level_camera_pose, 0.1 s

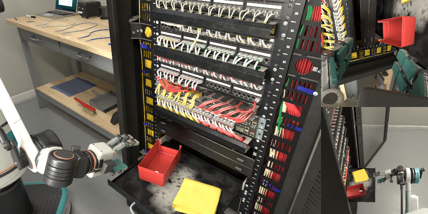R -117 554 649, 51 44 74, -43 88 -23, 85. Camera 810, 0 51 86, 100 0 0
R471639412551544574457588477085

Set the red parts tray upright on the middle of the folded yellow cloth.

R475642415548550572473586458081
